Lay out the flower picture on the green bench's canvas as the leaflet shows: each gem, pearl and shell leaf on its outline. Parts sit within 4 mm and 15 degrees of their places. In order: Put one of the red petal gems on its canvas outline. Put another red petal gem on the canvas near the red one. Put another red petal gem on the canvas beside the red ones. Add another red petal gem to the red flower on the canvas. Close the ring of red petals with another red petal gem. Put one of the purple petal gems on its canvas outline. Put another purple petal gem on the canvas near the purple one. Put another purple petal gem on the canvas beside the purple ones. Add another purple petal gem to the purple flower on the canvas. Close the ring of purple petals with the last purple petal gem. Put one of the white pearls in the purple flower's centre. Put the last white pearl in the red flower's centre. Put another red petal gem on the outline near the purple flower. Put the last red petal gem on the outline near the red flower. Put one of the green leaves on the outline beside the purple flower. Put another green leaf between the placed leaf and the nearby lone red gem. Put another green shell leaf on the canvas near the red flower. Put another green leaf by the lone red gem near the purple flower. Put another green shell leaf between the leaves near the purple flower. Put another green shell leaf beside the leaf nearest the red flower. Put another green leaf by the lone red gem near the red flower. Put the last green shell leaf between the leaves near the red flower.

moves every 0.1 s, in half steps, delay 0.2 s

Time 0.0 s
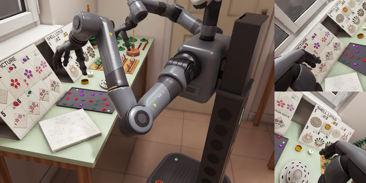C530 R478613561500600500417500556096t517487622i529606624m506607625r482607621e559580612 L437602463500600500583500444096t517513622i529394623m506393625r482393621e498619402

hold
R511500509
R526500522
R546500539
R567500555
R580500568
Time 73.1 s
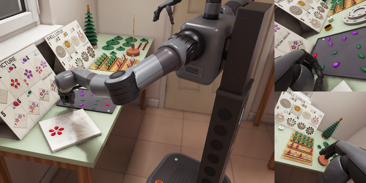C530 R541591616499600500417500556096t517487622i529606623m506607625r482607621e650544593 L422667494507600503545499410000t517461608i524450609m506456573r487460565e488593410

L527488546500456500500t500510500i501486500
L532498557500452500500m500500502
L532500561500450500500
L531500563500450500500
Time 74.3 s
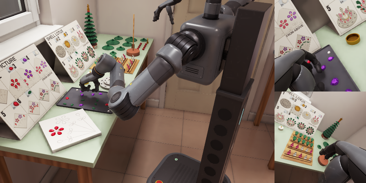C530 R541591616499600500417500556096t517487622i529606623m506607625r482607621e650544593 L440667529501600508600500491010t517472608i526434609m506456575r487460567e488624433

L505506508
hold
hold
hold
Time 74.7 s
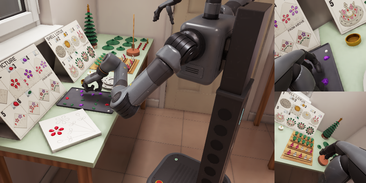C530 R541591616499600500417500556096t517487622i529606623m506607625r482607621e650544593 L442670533500600507600500504010t517472608i526434609m506456575r487460567e489629442

hold
L500514500500498500500
L500526500500496500500
L500528500
L500520500
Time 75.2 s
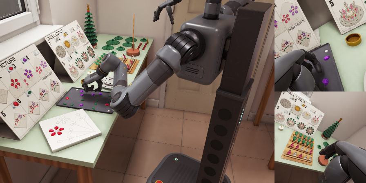C530 R541591616499600500417500556096t517487622i529606623m506607625r482607621e650544593 L442670533500600507600500504010t517472608i526434609m506456575r487460567e489629442

L503514499
L503508499
L500504500
hold
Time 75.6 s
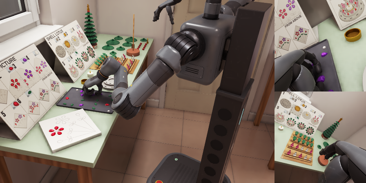C530 R541591616499600500417500556096t517487622i529606623m506607625r482607621e650544593 L442676533500600507600500506010t517472607i526434609m506456575r487460567e490630443

L500504500
Lt500501501
Lt500498501i500502501
Lt500496500i499505500
hold
Lt500497500i499505500
Li499505500
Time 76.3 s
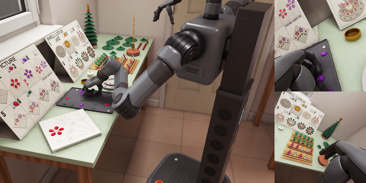C530 R541591616499600500417500556096t517487622i529606623m506607625r482607621e650544593 L442676533499600507600500506008t517471607i525436609m506456575r487460567e490630443

hold
Lt500502500i500501500
Lt501499499i500502498m500500498r500500498
Li500503498m500500497r500500497
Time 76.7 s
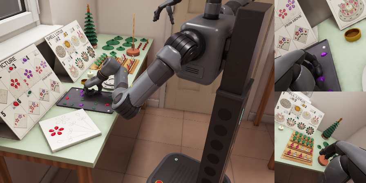C530 R541591616499600500417500556096t517487622i529606623m506607625r482607621e650544593 L442676533499600507600500506004t517469607i525441609m506456575r487460567e490630443

Lt501496499i500504498
Li500504499m500500497r500500497
Lm500500497r500500497
hold
Lt501497499m500500497r500500497
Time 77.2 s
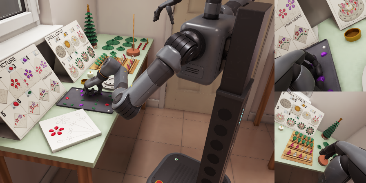C530 R541591616499600500417500556096t517487622i529606623m506607625r482607621e650544593 L442676533499600507600500506004t517469607i525441609m506456571r487460563e490630443

L501502498
L501498498m500500497r500499498
L500490500
L498482499
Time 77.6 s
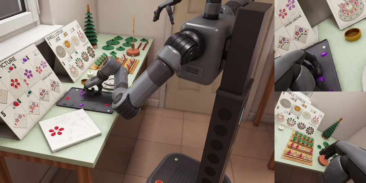C530 R541591616499600500417500556096t517487622i529606623m506607625r482607621e650544593 L442676533499600507600500506004t517469607i525441609m506456568r487460560e490630443

L498476496m500499498r500499499
L498476492500504500500e493486486
L493476481500510500500e492480471
L489478469500516500500e495478456
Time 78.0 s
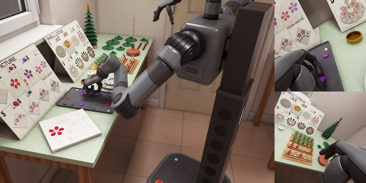C530 R541591616499600500417500556096t517487622i529606623m506607625r482607621e650544593 L442672532500600507600500505004t517469607i525441609m506456565r487458559e490630442

L484486454501522498500e501472439
L479490444501528498500e506462428
L477496435500532500500e510452418
L475500429500536500500e513442418
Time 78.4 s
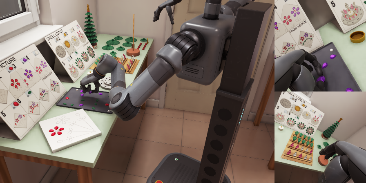C530 R541591616499600500417500556096t517487622i529606623m506607625r482607621e650544593 L439668525501600507600500492004t517469607i525442609m506455565r487458558e489625433

L475500429500536500500e515436422
L473498428502536501500e515428429
L475500429500536500500
L475500429500536500500
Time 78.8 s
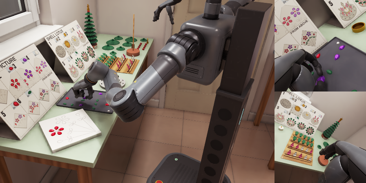C530 R541591616499600500417500556096t517487622i529606623m506607625r482607621e650544593 L433668509503600506594500466004t517469607i525442609m506455565r487458558e492613416

L475502429501536498500
L475502429501536498500
L476500434500534500500
L480500439500530500500
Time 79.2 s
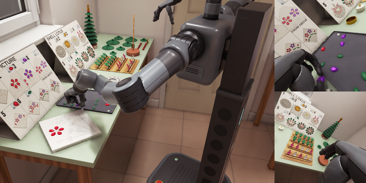C530 R541591616499600500417500556096t517487622i529606623m506607625r482607621e650544593 L428668493504600505581500441004t517469607i525442609m506455565r487458558e494596405

L482500448500524500500
L483498456500522500500
L486498462501520498500
L487500465501518498500
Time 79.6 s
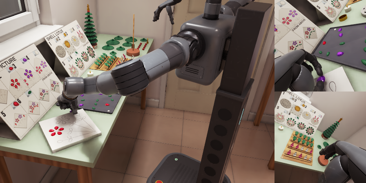C530 R541591616499600500417500556096t517487622i529606623m506607625r482607621e650544593 L424668481505600505567500426004t517469607i525442609m506455565r487458558e493580403

L489500469500516500500
L494500477498514499500
L496500483498510499500e495496504
L498500489e500498500
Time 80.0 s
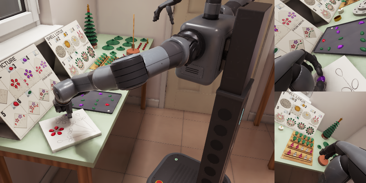C530 R541591616499600500417500556096t517487622i529606623m506607625r482607621e650544593 L421668473505600504557500418004t517469607i525442609m506455565r487458558e493576404

L498500496500502500500
hold
hold
hold
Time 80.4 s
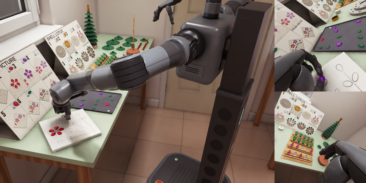C530 R541591616499600500417500556096t517487622i529606623m506607625r482607621e650544593 L420668472506600504554500416004t517469607i525442609m506455565r487458558e493576404

L500508500500502500500
L498518499
L498518499500502500500
L498512499t500497499
